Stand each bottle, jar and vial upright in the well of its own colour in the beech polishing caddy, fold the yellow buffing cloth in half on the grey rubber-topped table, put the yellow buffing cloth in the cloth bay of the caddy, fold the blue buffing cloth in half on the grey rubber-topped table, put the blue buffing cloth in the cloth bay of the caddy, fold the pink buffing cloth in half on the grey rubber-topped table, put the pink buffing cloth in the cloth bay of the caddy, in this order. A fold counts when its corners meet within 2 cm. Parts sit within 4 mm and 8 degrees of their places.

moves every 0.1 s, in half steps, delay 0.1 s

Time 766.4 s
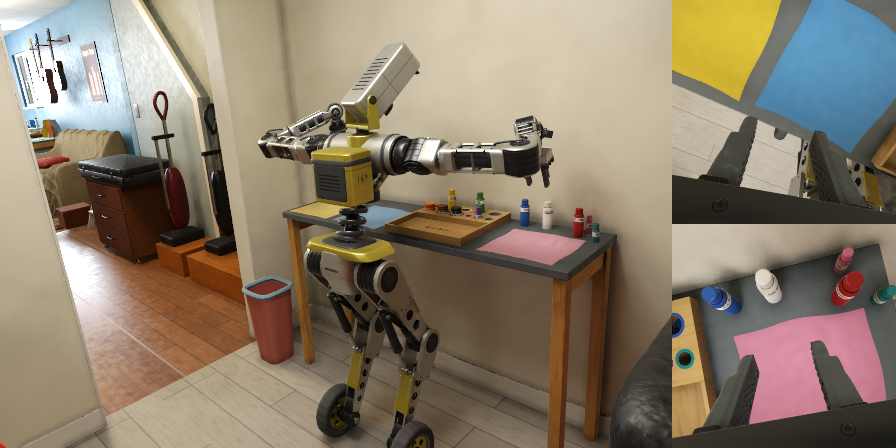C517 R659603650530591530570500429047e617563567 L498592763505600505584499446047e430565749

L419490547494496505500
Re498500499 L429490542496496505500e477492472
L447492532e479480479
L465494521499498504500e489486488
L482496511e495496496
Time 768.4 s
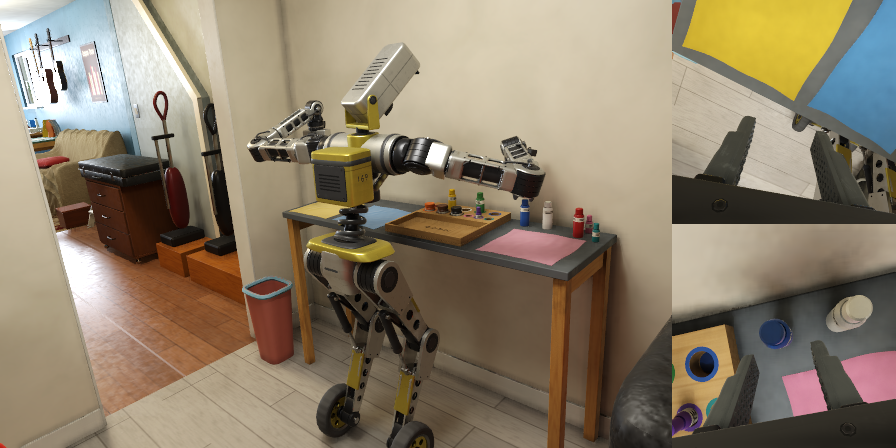C517 R658624681530591529570500429047e629585595 L476588776500600500586500449050e422565740

R516548517
R511534512
R508524507
R505520506
R503510503
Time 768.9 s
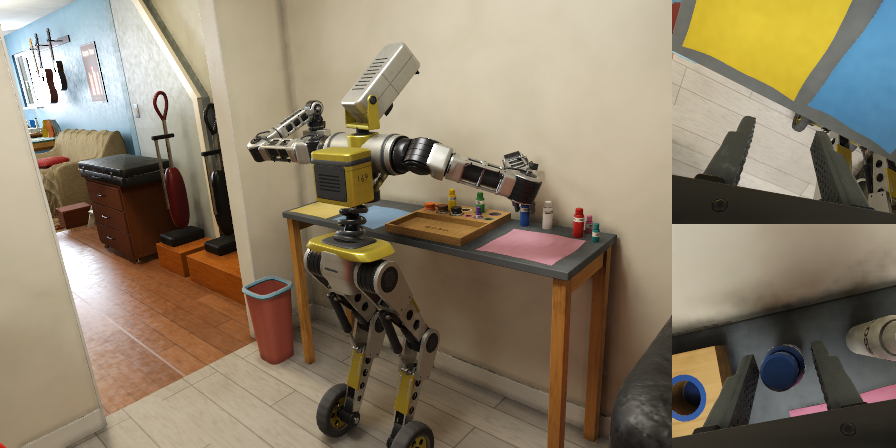C517 R662636687530591530570500429047e629591600 L476588776500600500586500449050e422565740

hold
hold
R500500500
R500500500500500500496
hold
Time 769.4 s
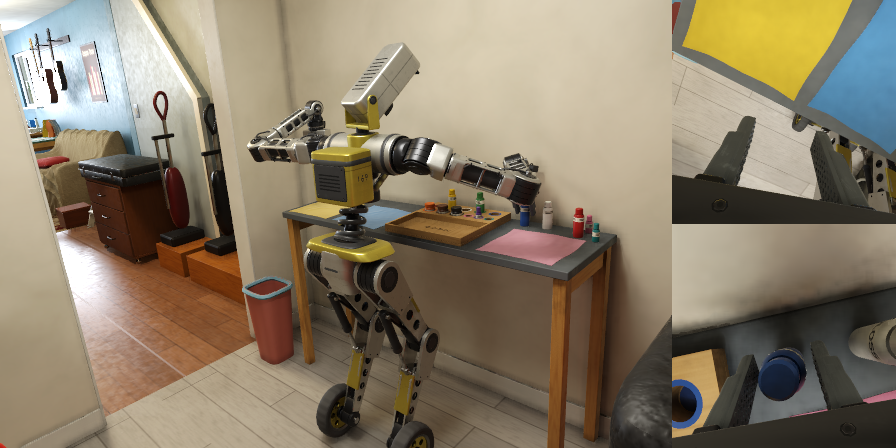C517 R662638687530591530570500429045e629592601 L476588776500600500586500449050e422565740

R500500500500500500496
hold
R500500500500500500496
hold
R500500500500500500496
